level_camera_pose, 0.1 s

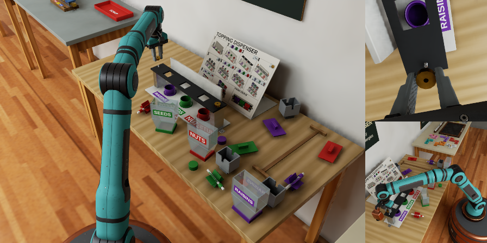R -157 822 1503, 0 100 0, -79 0 -61, 27. Base. Camera 1000, -2 64 77, 100 4 0
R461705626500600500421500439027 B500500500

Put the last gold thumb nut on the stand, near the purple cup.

R460709626500600500422500438000
